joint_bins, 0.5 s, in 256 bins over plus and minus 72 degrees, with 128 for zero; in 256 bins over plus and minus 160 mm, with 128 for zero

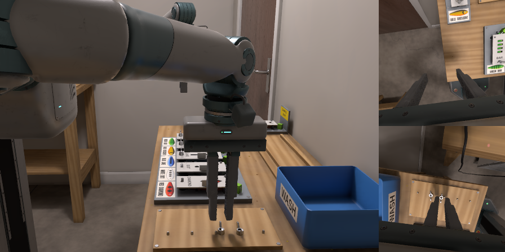R joints 116 67 -119 118 -83 81 -42, 501 -392 43, 0 0 -100, -100 -2 0, 16. L joints 93 63 -73 128 104 -105 68, 449 323 135, 0 0 -100, 2 -100 0, 80. Torso joints 623. Base. Camera 427 -909 350, 4 96 -28, 100 -4 0

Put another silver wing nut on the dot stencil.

128 128 128 128 128 128 128 32 128 128 128 128 128 128 128 160 128 128 128 128
